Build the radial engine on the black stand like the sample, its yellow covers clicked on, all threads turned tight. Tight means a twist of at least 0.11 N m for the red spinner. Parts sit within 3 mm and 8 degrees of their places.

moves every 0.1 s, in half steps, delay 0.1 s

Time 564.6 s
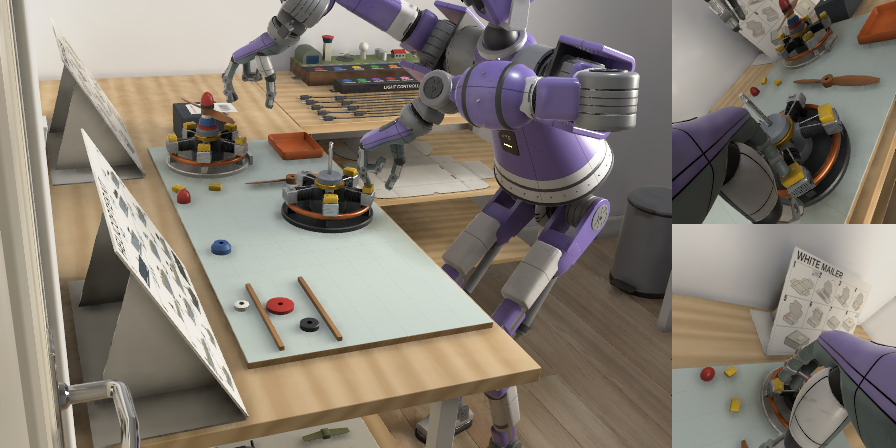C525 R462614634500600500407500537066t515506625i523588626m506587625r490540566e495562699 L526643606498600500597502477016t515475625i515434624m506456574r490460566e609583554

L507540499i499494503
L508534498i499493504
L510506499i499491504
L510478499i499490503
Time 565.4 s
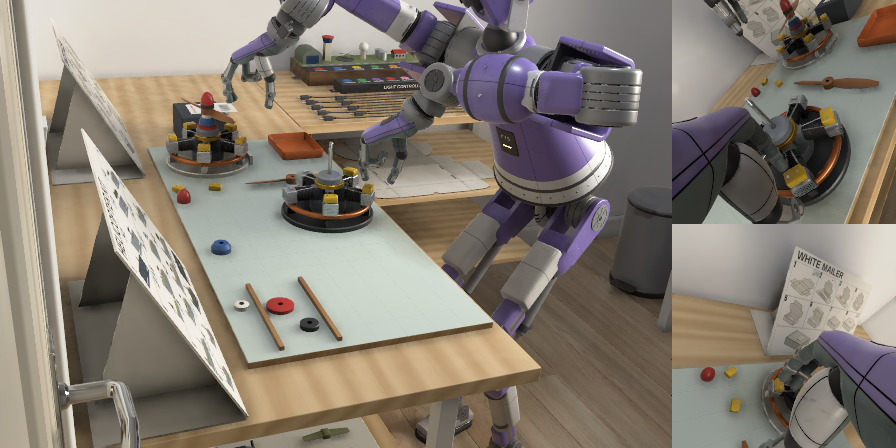C525 R462614634500600500407500537066t515506625i523588626m506587625r490540566e495562699 L527640606500600500597500477019t515475625i515426627m506456574r490460566e610581554

hold
Rt500498500i499503500m500495499
Rt500492500i497509500m499478490
Rt500486499i494514499m499464472
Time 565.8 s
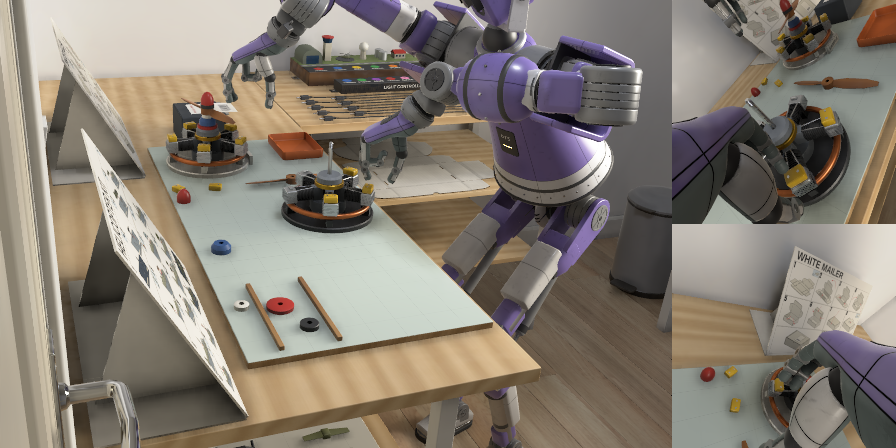C525 R462614634500600500407500537066t515505625i523589626m506584625r490540566e495562699 L527640606500600500597500477018t515475625i515430626m506456574r490460566e610581554

Rt500484498i493514498m500464459
Ri495509498m501479461
hold
hold
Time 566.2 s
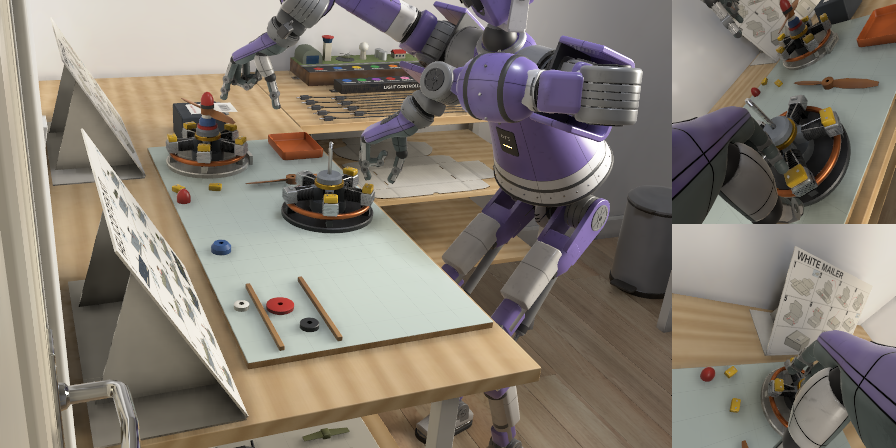C525 R462614634500600500407500537070t515489623i516605624m506544580r490540566e495562699 L527640606500600500597500477018t515475625i515430626m506456574r490460566e610581554

Rm500500497
hold
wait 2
R488508498500502500500t500510502i499490502 L502488492
R472522496500504500500t500516502i499485502 L504470484500498500500
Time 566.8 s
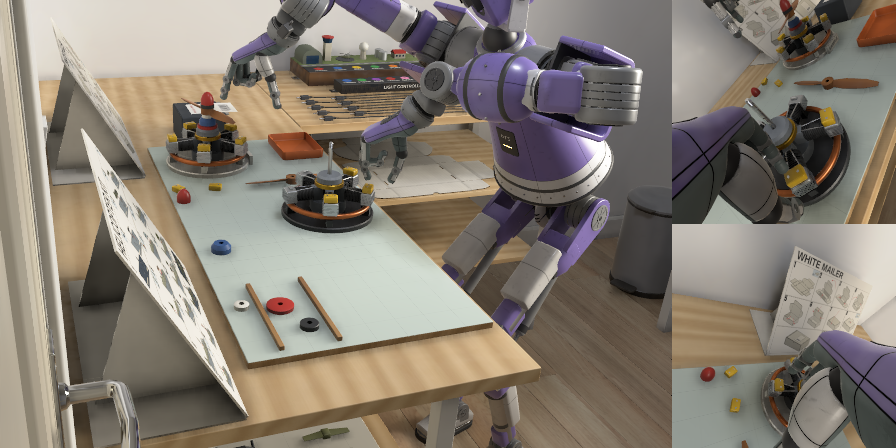C525 R462614634500600500407500537071t515488623i515605624m506544575r490540566e495562699 L527640606500600500597500477018t515475625i515430626m506456574r490460566e610581554

R453546495500508500500t501517501i500484501 L505440473
R438566493500512500500t500512500i500488500 L508418468500498500500e534468505
R429582493500518500500t500511500i500489500 L509408466500498500500e536466506
R427588492499522502500t500513500i500488500 L510414469500498500500e528480504
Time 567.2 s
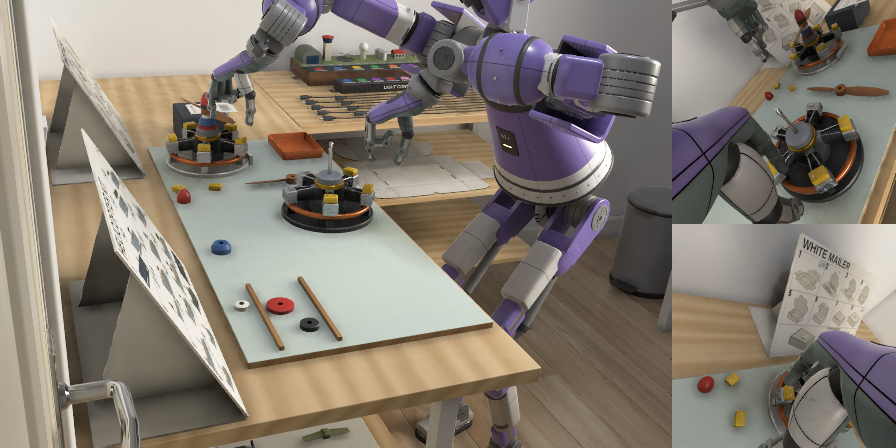C525 R451625633501600500410500544043t515507624i515586625m506544575r490540566e493567695 L529626600500600500598500479018t515475625i515430626m506456574r490460566e615577554

R425592491499522502500t500514500i500488500 L509438475e517502498
R425590491499520502500t500511500i500490500 L505464482
R430580491499518502500t500503500 L501486489
R436570492499514502500t500501500
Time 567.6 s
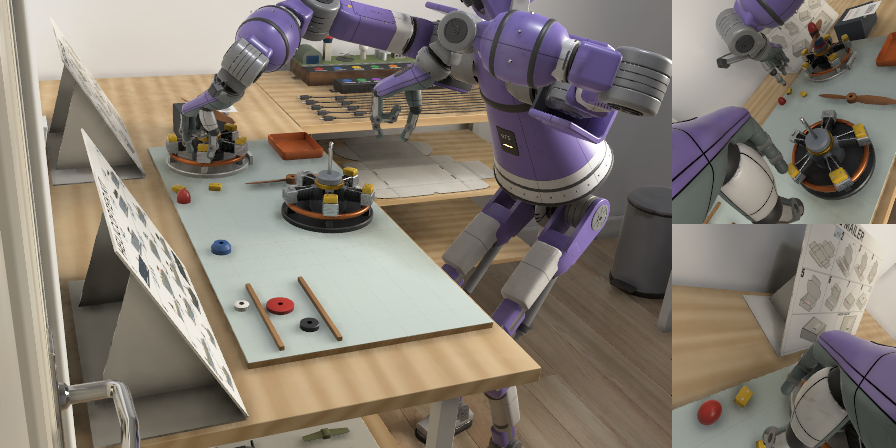C525 R435644631501600500418501557022t515521624i515573626m506544574r490540566e491580684 L530614595500600500598500479018t515475625i515430626m506456574r490460566e620575554

R453544495499508502500i500497500
R468526496499504502500t501506499i501492499m500500498r500500498
R483510498t500501500i500498500m500500499r500500501
Rt500501500i500501500m500500501r500500501
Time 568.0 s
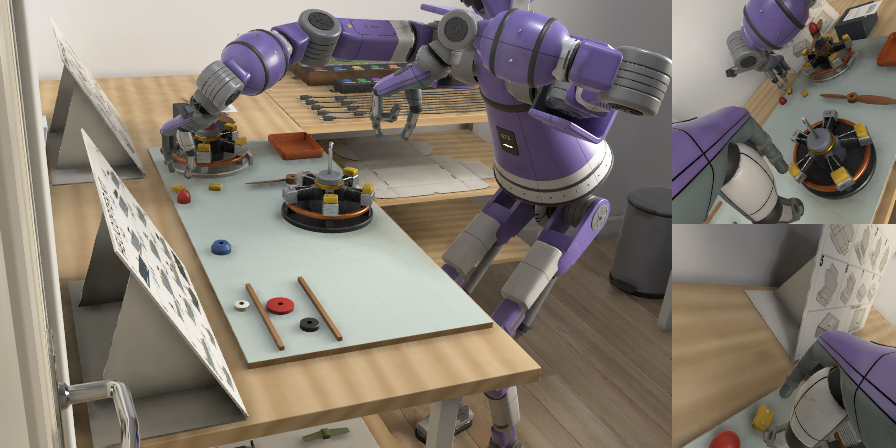C525 R426652630501600500421501562017t515524624i516567625m506543573r490540565e492591674 L530614595500600500598500479018t515475625i515430626m506456574r490460566e620575554

Rm500500501
Rm500500501
hold
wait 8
R500518500502502501500
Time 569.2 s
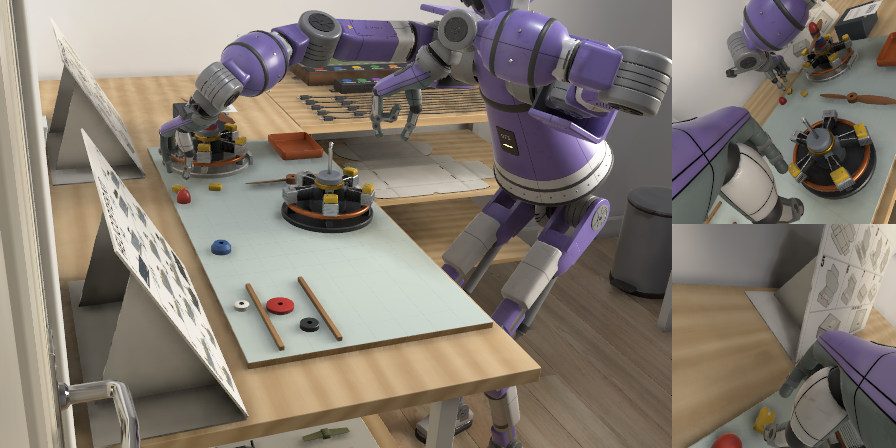C525 R426653630500600500421500562018t515523624i515570626m506543574r490540566e493592673 L530614595500600500598500479018t515475625i515430626m506456574r490460566e620575554

R500534500
R501542498 L500500500
R501534498
R500522500
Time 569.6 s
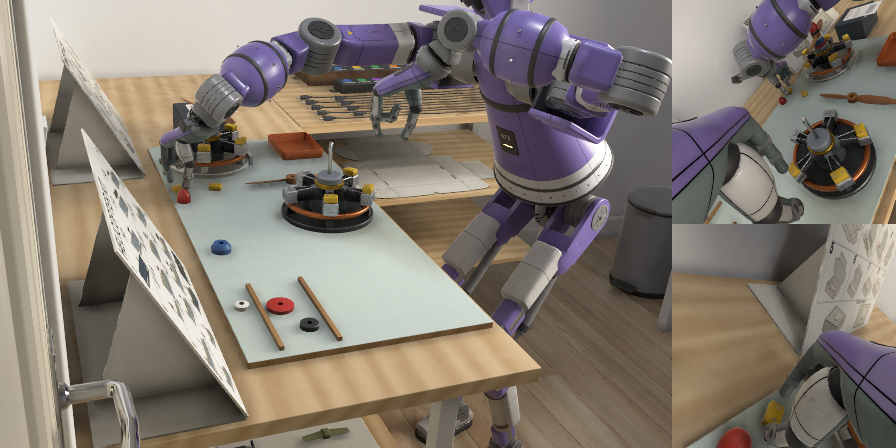C525 R426659630500600500422500563018t515523624i515570626m506543574r490540566e493595672 L530614595500600500598500479018t515475625i515430626m506456574r490460566e620575554

R500506500500502500500
hold
hold
R500502500t500503500i500497500
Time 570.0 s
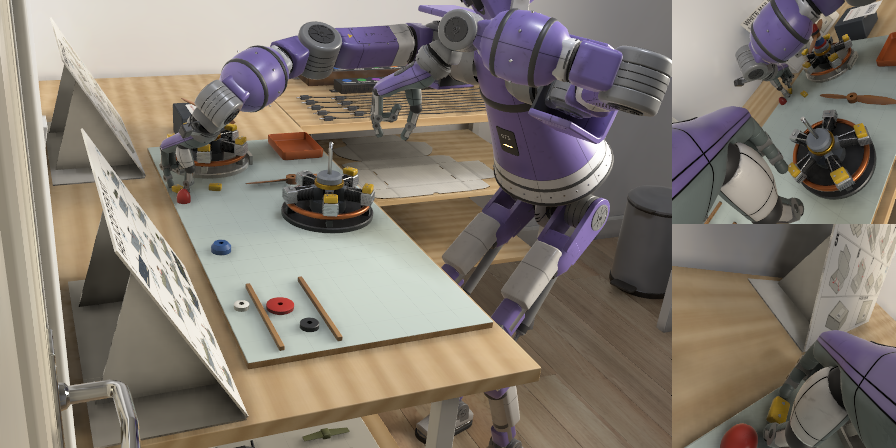C525 R426661630500600500423500563018t515523624i515570626m506543574r490540566e493597671 L530614595500600500598500479018t515475625i515430626m506456574r490460566e620575554

Rt500505500i500495500
Ri500495500
Rt500504500i500494500
Rt500501500
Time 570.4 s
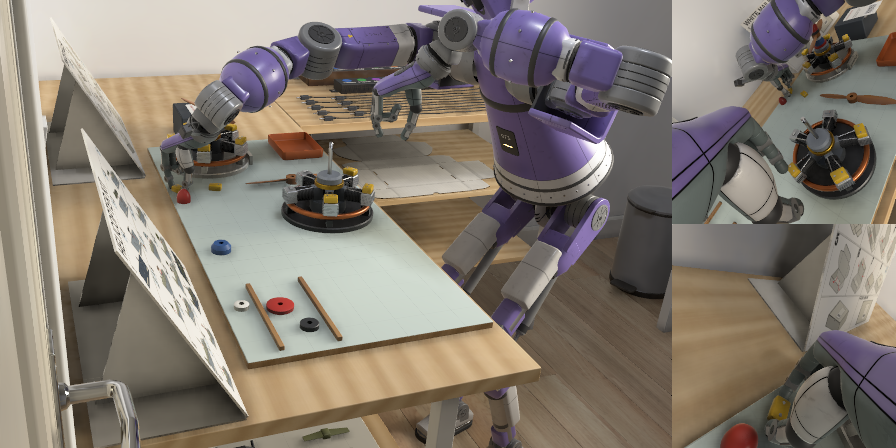C525 R426661630500600500423499563013t515527624i515566626m506543574r490540566e493597671 L530614595500600500598500479018t515475625i515430626m506456574r490460566e620575554

R500498500t500505499i501494498m500500499r500500499
R502486501500498500500t500510497i501489496m500500497r500500497
R507470499500496500500t501515495i502486495e495468513
R530462498500486500500t501515496m500500497r500500497
R556460498501472498500m500500497r500500497
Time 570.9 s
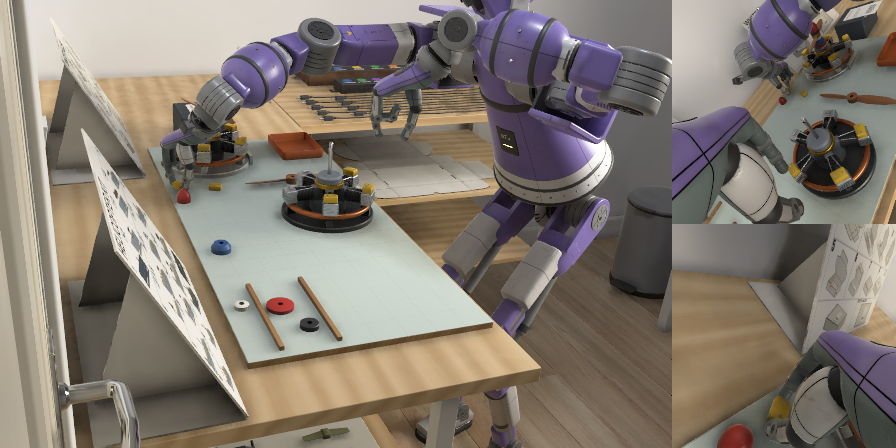C525 R427658630500600500422499562011t515528624i515564625m506544572r490540564e493594673 L530614595500600500598500479018t515475625i515430626m506456574r490460566e620575554

R575462500501460498500m500500497r500500497 L500498500500498500500
R589464500500450500500m500500497r500500497
R591468500498444499500
R588472498499442497500m500500497r500501497
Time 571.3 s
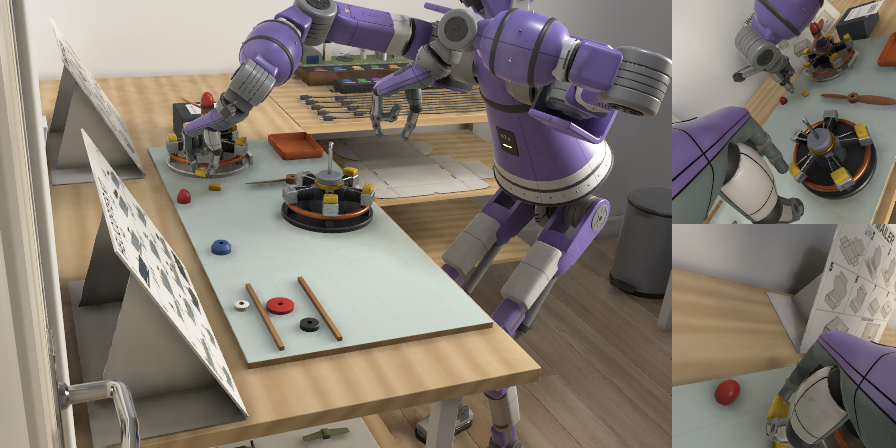C525 R441650630499600501408499539011t515528624i515564625m506544569r490540560e489582688 L530614595500600500598500480018t515475625i515430626m506456574r490460566e620575555

R586476497501440498500
R584476496501440498500m500500497r500501498e498492563
R583478498501440498500e499498561
R582480499498442499500m500501498r500501499e503494554
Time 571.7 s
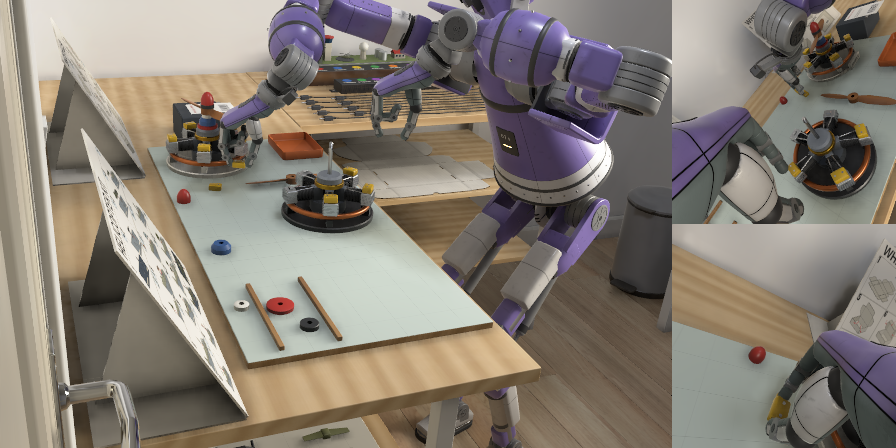C525 R459644629499600501400499497011t515528624i515564625m506544566r490541557e489577703 L530614595500600500598500480018t515475625i515430626m506456574r490460566e620575554

R588484498498444499500e505492546
R592486498501446498500e501504539
R591494497501452498500m500501499r500501499e498516529
R581504498499462497500
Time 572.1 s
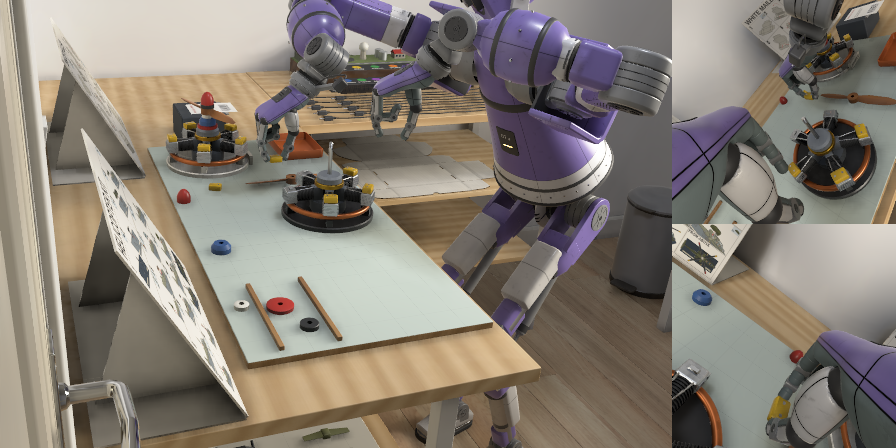C525 R478641628498600500410499457011t515528624i515564625m506545564r490542557e489576713 L530614595500600500598500480018t515475625i515430626m506456574r490460566e620575554

R557516499501472498500
R528520499500486500500
R512516500
hold
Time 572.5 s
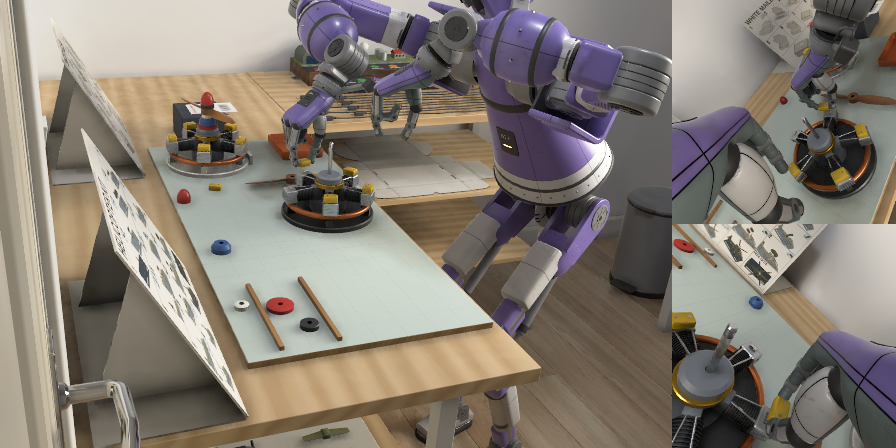C525 R490643628499600500421499439011t515528624i515564625m506545563r490543556e489579715 L530614595500600500598500480018t515475625i515430626m506456574r490460566e620575555

R500502500501500498500
hold
hold
hold
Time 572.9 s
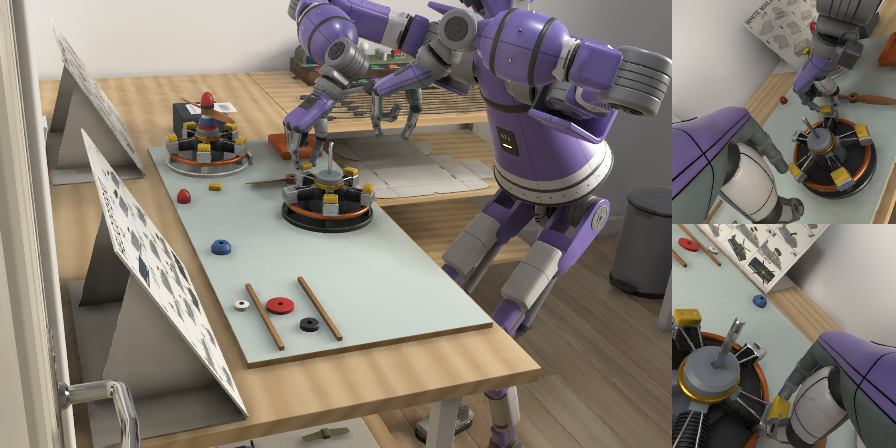C525 R491644628499600500421499439011t515528624i515564625m506546563r490543556e489579715 L530614595500600500598500480018t515475625i515430626m506456574r490460566e620575554

R500500500498500499500
R500504500499500497500
R500508500
R500510500
R500512500
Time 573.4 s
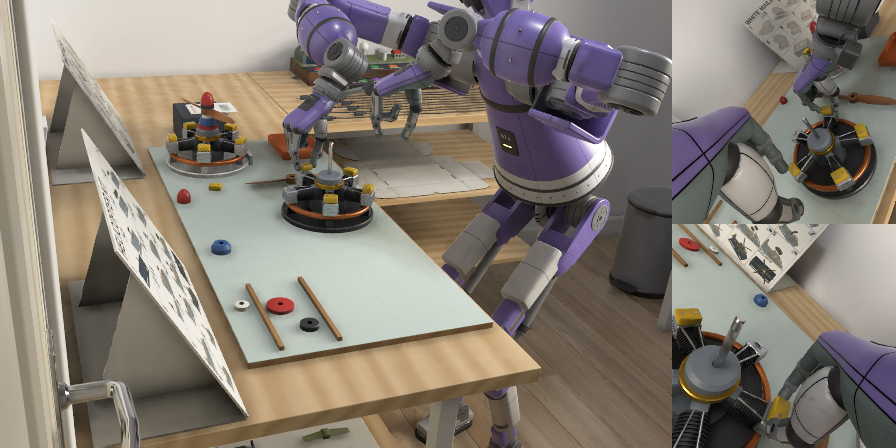C525 R491645628501600499421500439011t515528624i515564625m506546563r490543556e489580715 L530614595500600500598500480018t515475625i515430626m506456574r490460566e620575554

R502510501
hold
hold
Rt502514496
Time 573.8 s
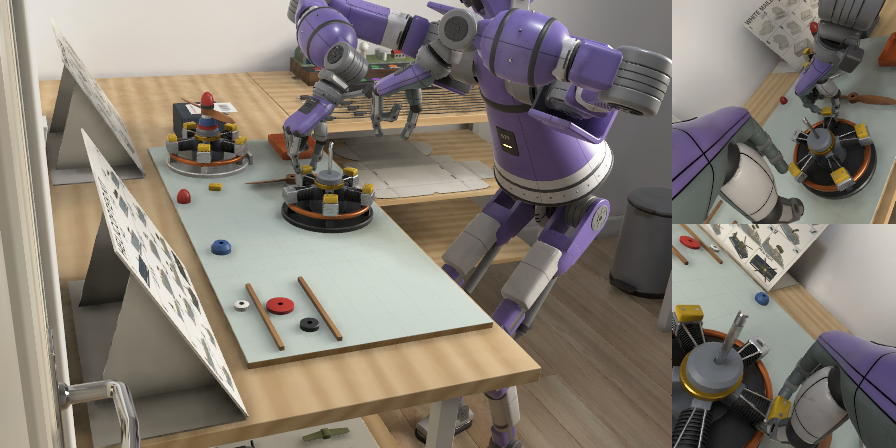C525 R491646628500600499421500439011t515529624i515564625m506546563r490543556e488581715 L530614595500600500598500480018t515475625i515430626m506456574r490460566e620575554

R500502500t501507499i501494499
R500502500500502500500t500499500i500501500
hold
R500502500500500500500t500498500i500501500
Rt500498500i500502500
R500498500t500497500i500503500
R502486501t500497500i500504500
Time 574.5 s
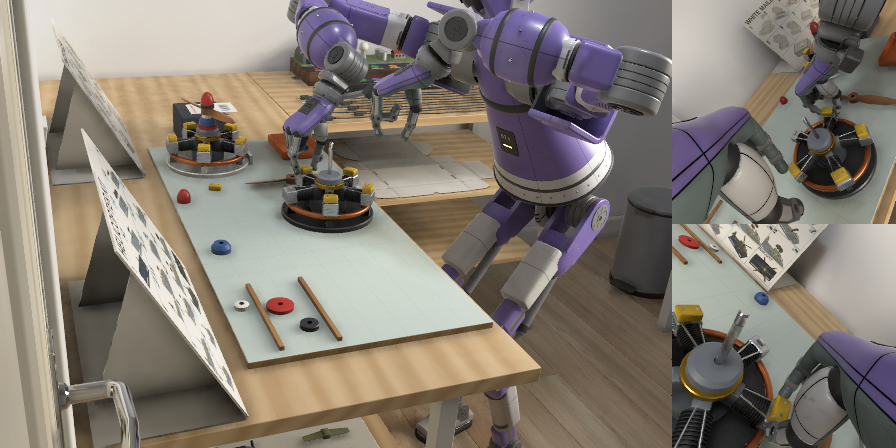C525 R491646628500600499421500439016t515526624i515567625m506546563r490543556e488581715 L530614595500600500598500480018t515475625i515430626m506456574r490460566e620575554

R503472504t500497500m500499504r500499504
R514476512m500498507r500497506
R523488520i500501500m500498507r500497507e505490512
R523498521502500501500m500499507r500499506e503492511
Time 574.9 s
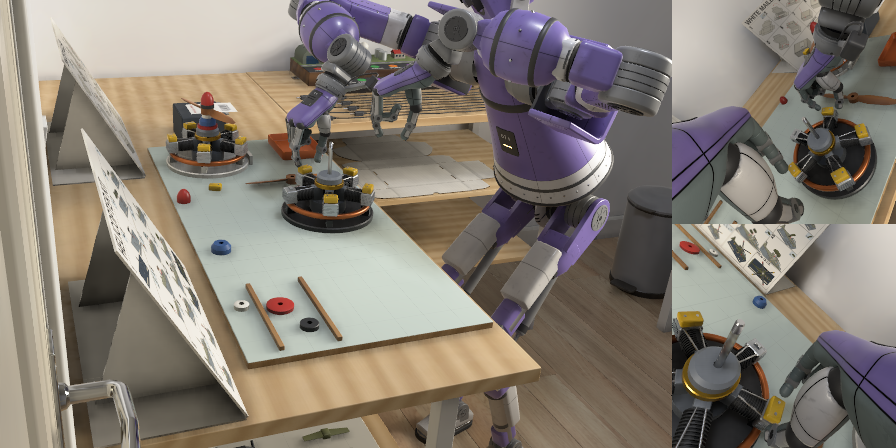C525 R493642630500600499421500439019t515523624i515570625m506544568r490541560e489579716 L530614595500600500598500480018t515475625i515430626m506456574r490460566e620575554

R516506516m500500502r500500504e501498507
R510512508m500500502
R504516502m500500502r500500501
R500522500r500500501
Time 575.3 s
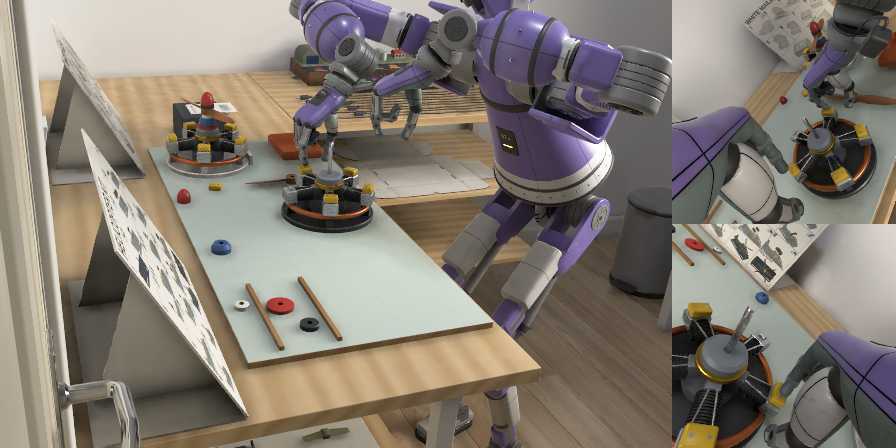C525 R496643632499600499421499439019t515523624i515571625m507543572r490540565e489579718 L530614595500600500598500480018t515475625i515430626m506456574r490460566e620575554

R502532501
R501538503
R503540504i500503501
R504540505i500504502
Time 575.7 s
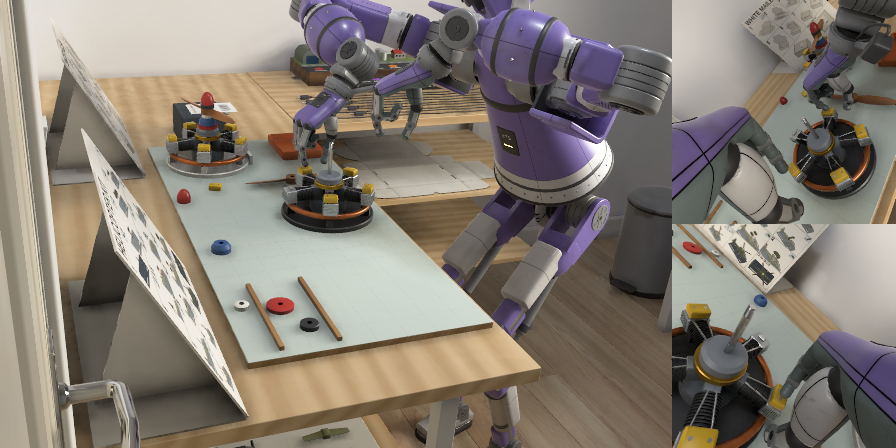C525 R495644632497600497421496439018t515523624i515568624m507543574r490540566e489580717 L531614595500600500598500480018t515475625i515430626m506456574r490460566e620575554

R504534505i500506503
R506506506
R506478506i500507503e506478501
R501474503
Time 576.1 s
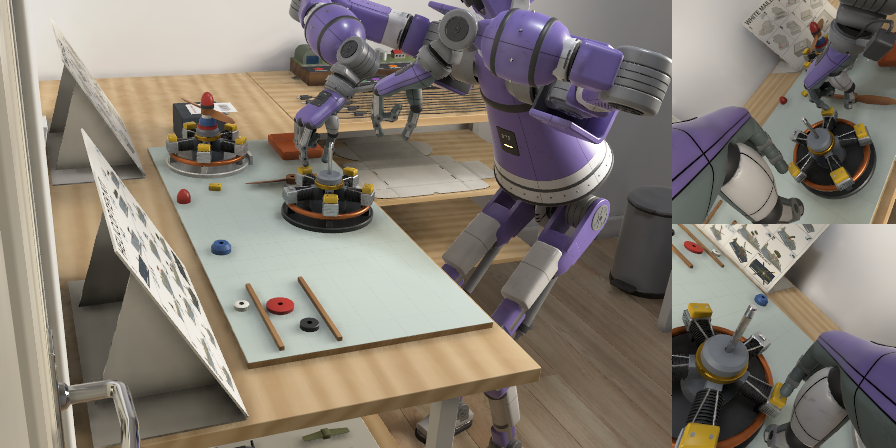C525 R496643632499600499421498439020t515522624i515572626m507543574r490540566e489580718 L531614595500600500598500480018t515475625i515430626m506456574r490460566e620575554

Ri499500500
Ri500497499
hold
R498498499t500499500i500499499
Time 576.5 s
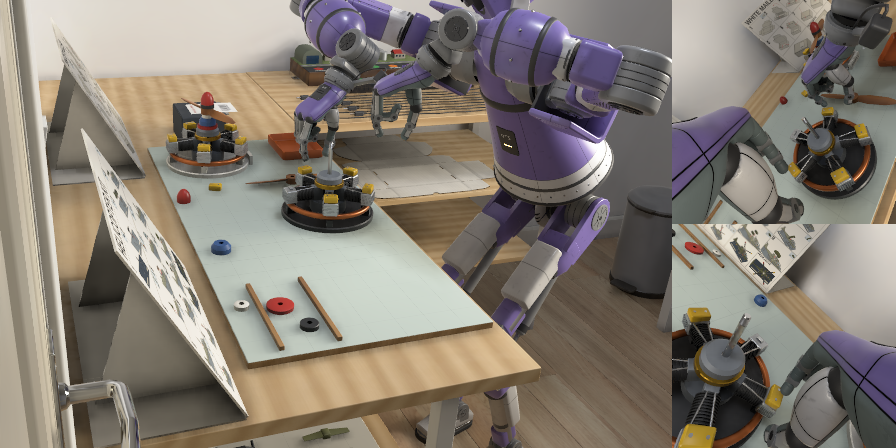C525 R496640633500600500421500439020t515522624i515573626m507543574r490540566e490577718 L530614595500600500598500480018t515475625i515430626m506456574r490460566e620575554

R487490500500504500500
R468484501500510500500
R435494503500522500500
R407510504500532500500
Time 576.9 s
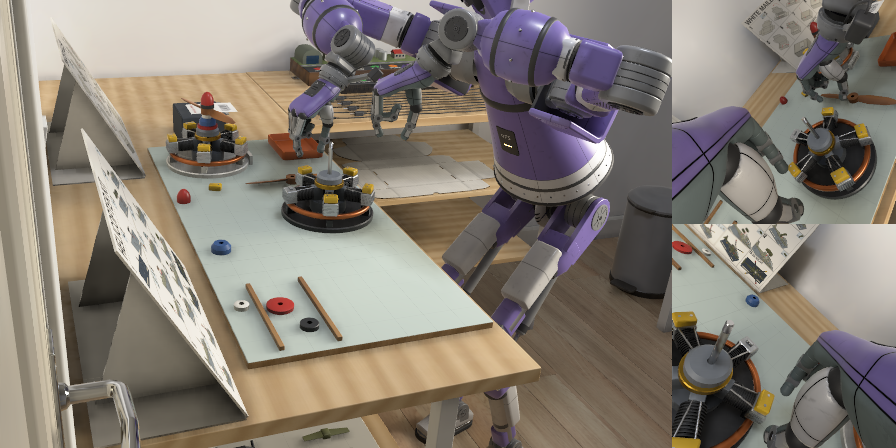C525 R491638633500600500418500443021t514522624i515572625m507543574r490540566e490577719 L530614595500600500598500480018t515475625i515430626m506456574r490460566e620575554

R394528506500540500500e495512488
R391536504499546502500
R393538503499548502500
R395540504500548500500
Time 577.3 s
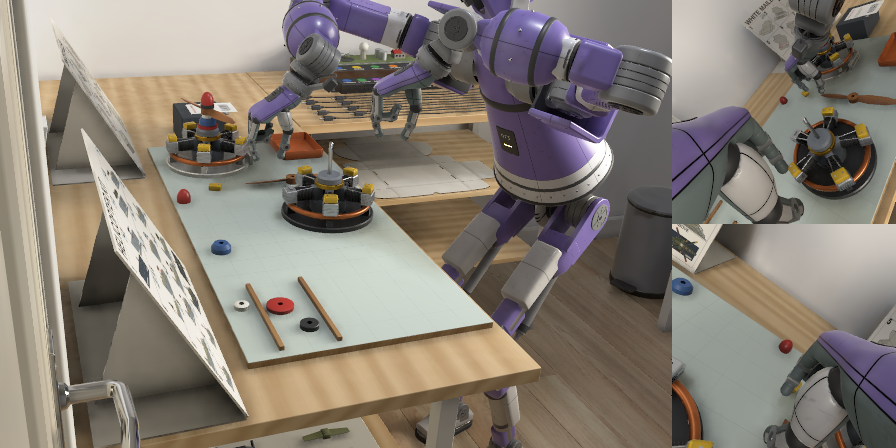C525 R469644634500600500405500470021t514522624i515572625m507543574r490540566e489580717 L530614595500600500598500480018t515475625i515430626m506456574r490460566e620575555

R399540506502542501500
R407536504501534503500e494516460
R427526501499524502500
R452514501499514502500
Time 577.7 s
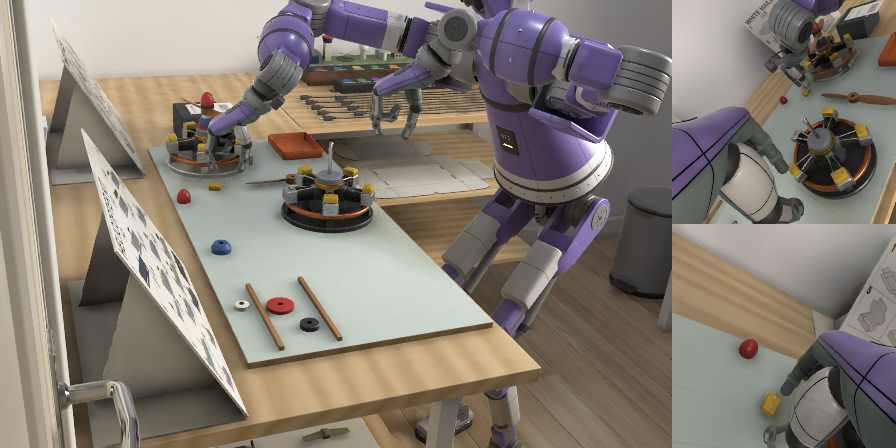C525 R448651635501600500400501499021t514522624i515572625m507543574r490540566e487584709 L530614595500600500598500480018t515475625i515430626m506456574r490460566e620575555

R477506501499506502500
hold
hold
hold
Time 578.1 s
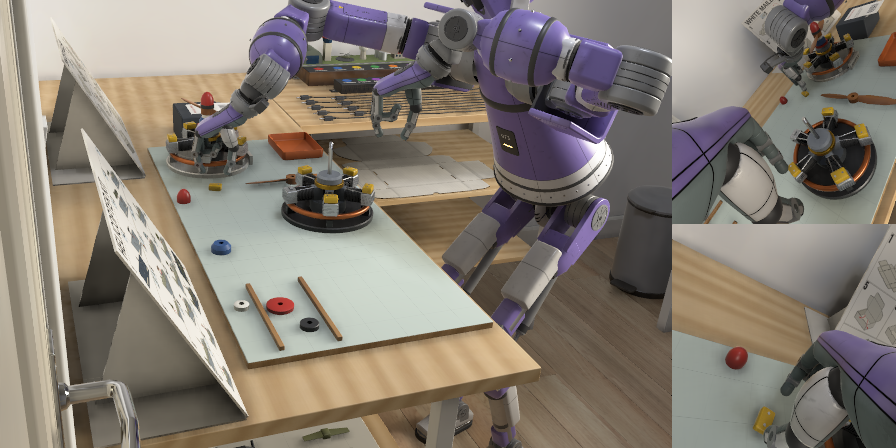C525 R444653635500600500400500503021t514522624i515572625m507543574r490540566e487586706 L530614595500600500598500480018t515475625i515430626m506456574r490460566e620575555

R498516499
R498534499502500501500
R500542500
R500534500
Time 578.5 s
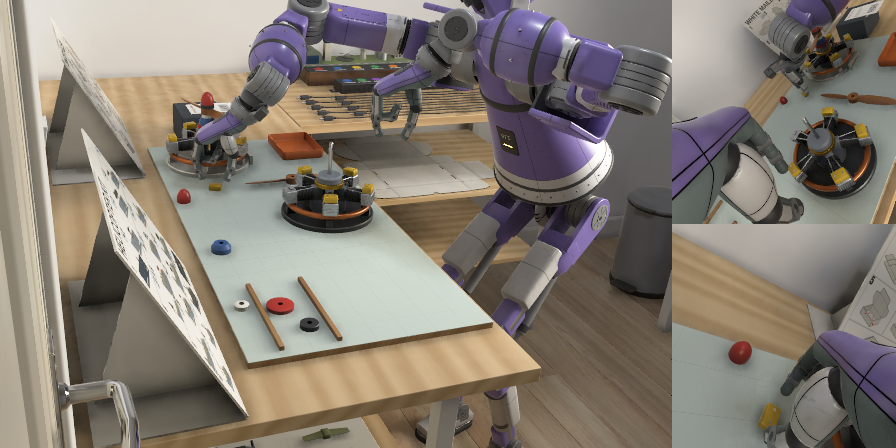C525 R444657635500600501400500503021t514522624i515572625m507543574r490540566e486587706 L530614595500600500598500480018t515475625i515430626m506456574r490460566e620575555

R500520500
hold
hold
R502502501t500502500i500497500
R502504501t500505500i500495500
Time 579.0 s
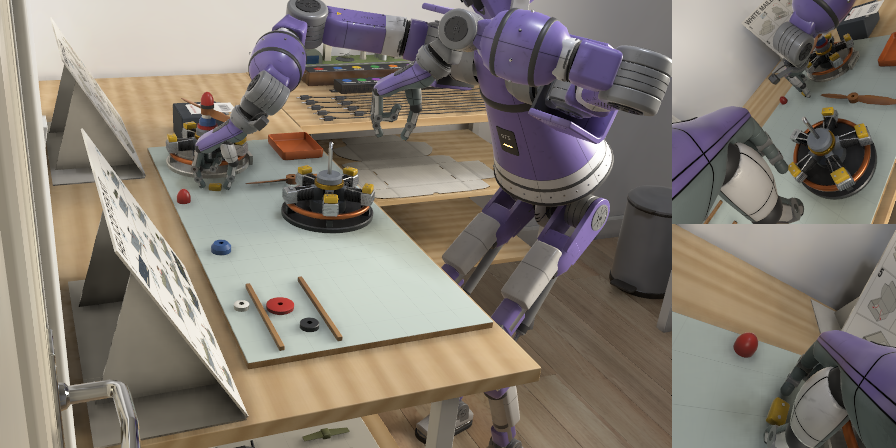C525 R444661635500600500400500503021t514522624i515572625m507543574r490540566e486590705 L530614595500600500598500480018t515475625i515430626m506456574r490460566e620575555

hold
Rt500504500i500495500
Rt500504500i500495500
Rt500504500i500495500
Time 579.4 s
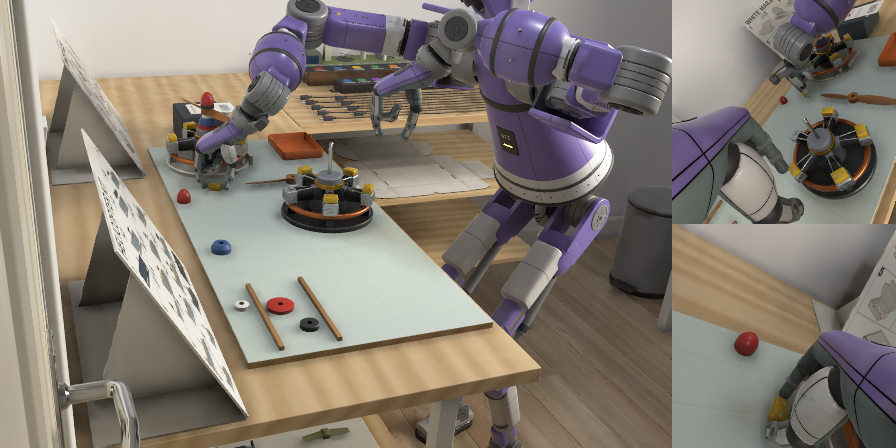C525 R444661635500600500400500503014t515526624i515568626m507543574r490540566e486590705 L530614595500600500598500480018t515475625i515430626m506456574r490460566e620575555

Rt500504500i500494500
R502500501t501500500i500497499
R502488501t501505499i501492498m500500499r500500499
R504472497500494500500t501511497i502487496m500500497r500500497e503480506 Le500500500
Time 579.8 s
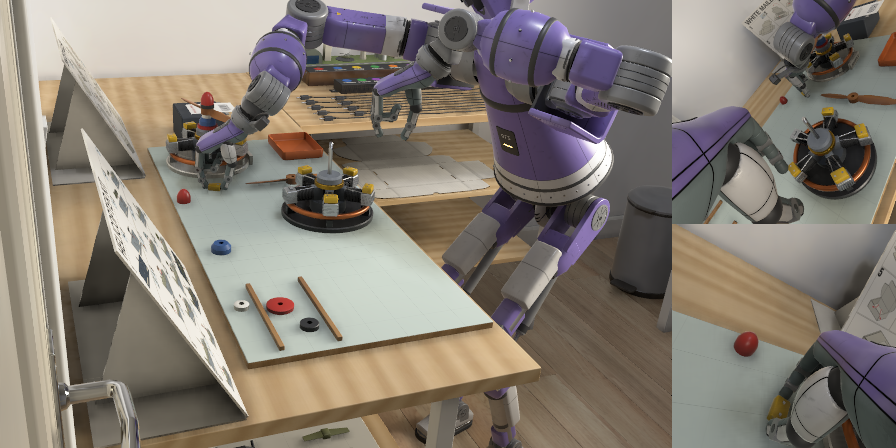C525 R444661635500600501400500503012t515527625i515566626m507543574r490540566e486590705 L530614595500600500598500480018t515475625i515430626m506456574r490460566e620575554

R519460485500476500500t501516496i502486496
R535458474500458500500m500500497r500500497
R545462468500444500500t501515496i502486496m500500497r500500497
R548468467500436500500m500500497e504486530
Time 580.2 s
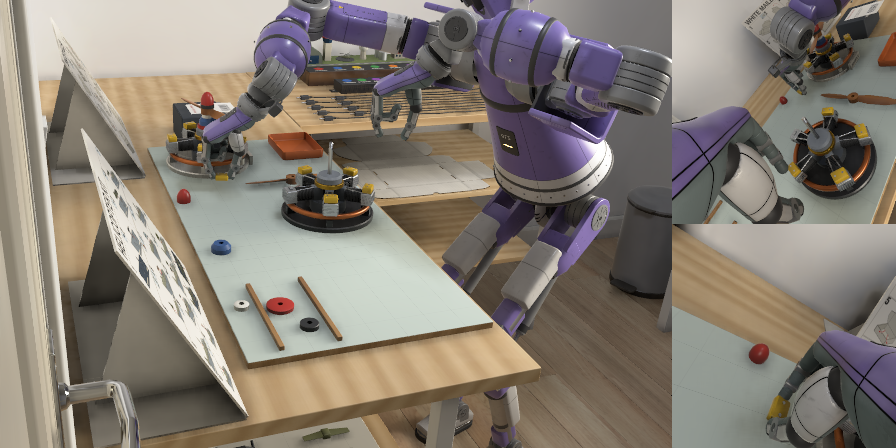C525 R449653632499600501402499481010t515529624i515565625m507543571r490540562e487586708 L530614595500600500598500480018t515475625i515430626m506456574r490460566e620575555

R546472466498432499500m500500497r500500497e504486525
R545476468498432499500
R542478468498432499500m500500497r500501497
R541480470500432500500
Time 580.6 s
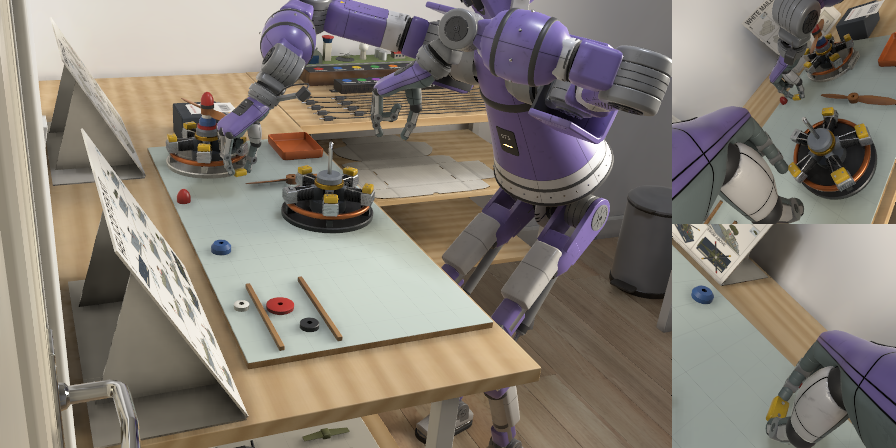C525 R459647624499600500423499437010t515529624i515565625m507543567r490540559e488583713 L530614595500600500598500480018t515475625i515430626m506456574r490460566e620575555

R541480470500430500500m500500497r500501498
R544482469500430500500e500498496
R544484469500428500500m500501498r500501499
R545484468500430500500
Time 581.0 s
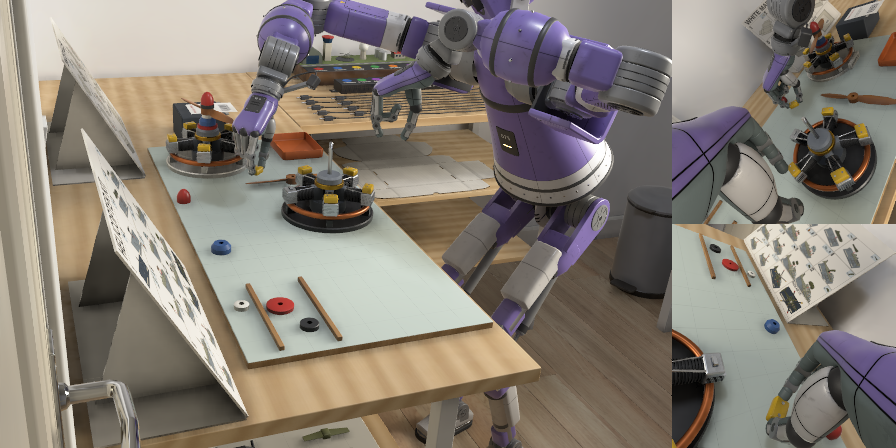C525 R468643618499600500464499407010t515529624i515565625m507543564r490541557e488583714 L530614595500600500598500480018t515475625i515430626m506456574r490460566e620575554

R546488466500432500500
R550490463500432500500m500501499r500501499
R553496461498436499500
R550504463498446499500e497520451
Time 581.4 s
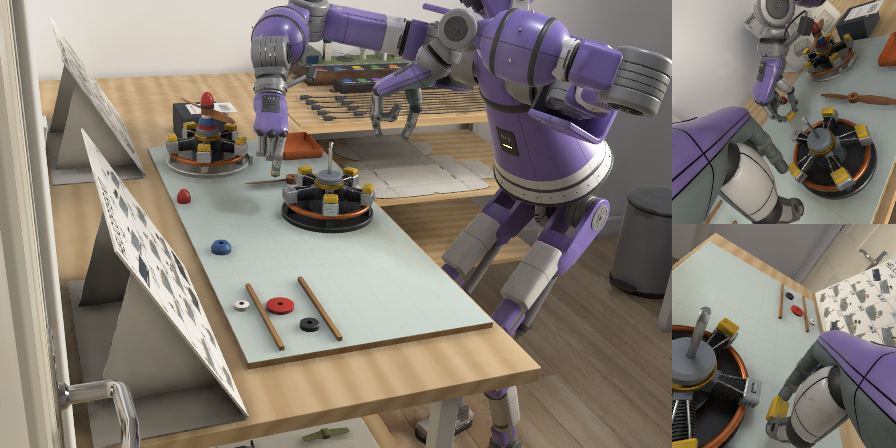C525 R478640610499600499512499401011t515529624i515565625m507545563r490543556e487587708 L530614595500600500598500480018t515475625i515430626m506456574r490460566e620575555

R536514476500462500500e500512463
R517520489500480500500
R506516497
hold
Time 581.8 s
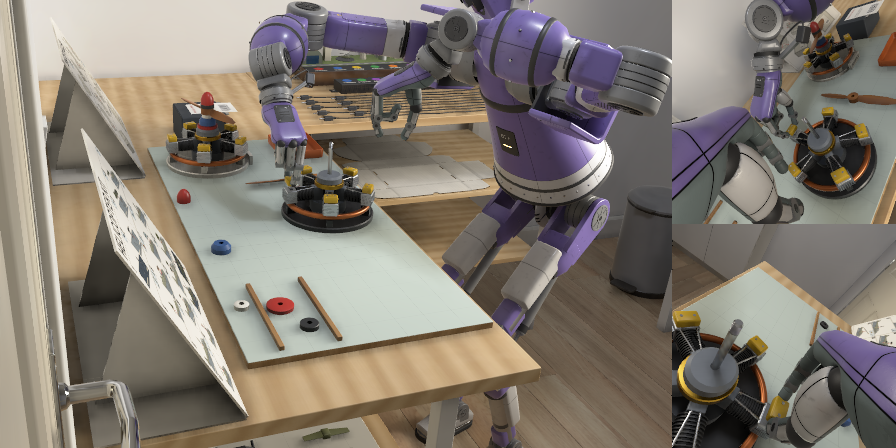C525 R485643606500600499535499406011t515529624i515565625m507545562r490543556e486591700 L530614595500600500598500480018t515475625i515430626m506456574r490460566e620575555

hold
hold
R499502502499498502500
R501506503496498503500
R501508503496498503500
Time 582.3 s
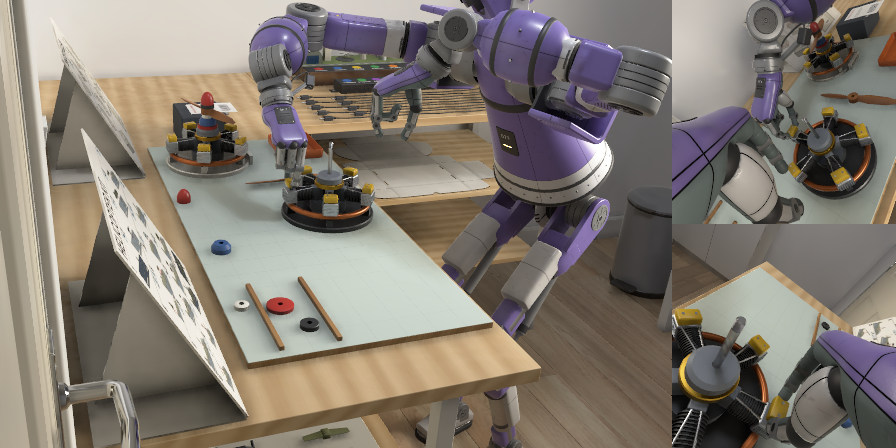C525 R485644606499600498536498407011t515529624i515565625m507545562r490543556e486591700 L530614595500600500598500480018t515475625i515430626m506456574r490460566e620575555

R499510502499500502500
R500512500
R500510500
hold
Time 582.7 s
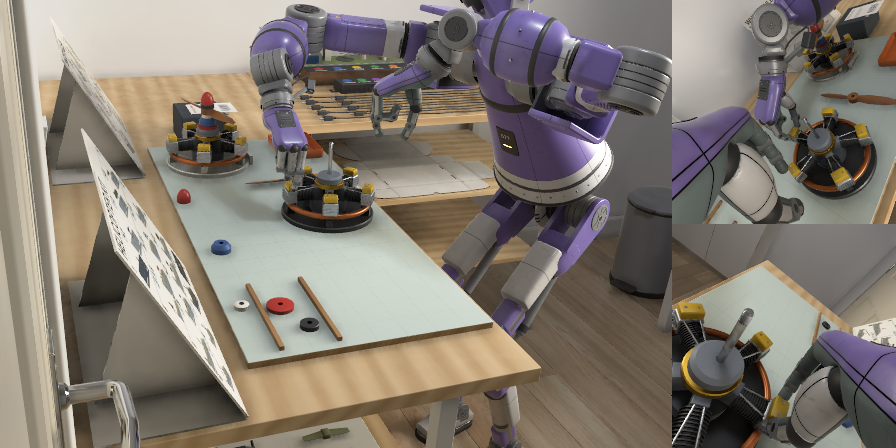C525 R485646606498600497536498407011t515529624i515564625m507545562r490543556e486592701 L530614595500600500598500480018t515475625i515430626m506456574r490460566e620575555

hold
R500504500t501510497i502490497
Rt500503499i500497499
Rt500499500i500501500
Rt500499500i500501500
Rt500498500i500502500
R500498500t500498500i500502500
